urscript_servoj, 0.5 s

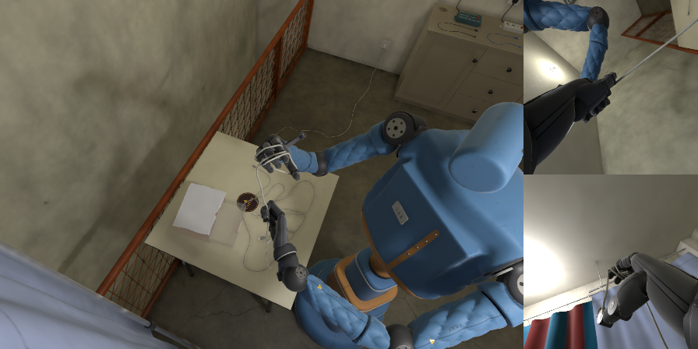R joints 33 19 2 109 126 -38 -14, 459 -183 1722, 0 97 24, 50 -21 84, 60, tips 17 8 121, 27 84 125, 6 84 125, -16 83 121. L joints 64 5 -66 71 -47 33 17, 537 -202 1480, 62 -79 0, 79 62 0, 0, tips 65 -95 79, 25 -54 80, 6 -55 84, -14 -52 81. Torso joints 755. Camera 690 181 2377, -21 -48 -85, -93 37 3
servoj([0.5822, 0.3339, 0.0387, 1.9090, 2.2048, -0.6692, -0.2476]) # right
rq_move(95) # right
set_thumb([0.017, 0.008, 0.121]) # right
set_index([0.027, 0.084, 0.125]) # right
set_middle([0.006, 0.084, 0.125]) # right
set_ring([-0.016, 0.083, 0.121]) # right
servoj([1.1088, 0.0891, -1.1575, 1.2368, -0.8143, 0.5680, 0.2964]) # left
rq_move(255) # left
set_thumb([0.065, -0.095, 0.079]) # left
set_index([0.025, -0.054, 0.080]) # left
set_middle([0.006, -0.055, 0.084]) # left
set_ring([-0.014, -0.052, 0.081]) # left
set_torso([0.755])

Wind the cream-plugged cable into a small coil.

servoj([0.7120, 0.2549, 0.0294, 1.6020, 2.0373, -0.6092, -0.5721]) # right
rq_move(69) # right
set_thumb([0.019, -0.002, 0.120]) # right
set_middle([0.006, 0.084, 0.124]) # right
set_ring([-0.017, 0.097, 0.120]) # right
servoj([1.1103, 0.0900, -1.1588, 1.2395, -0.8147, 0.5666, 0.2986]) # left
set_thumb([0.066, -0.095, 0.079]) # left
set_ring([-0.013, -0.052, 0.081]) # left
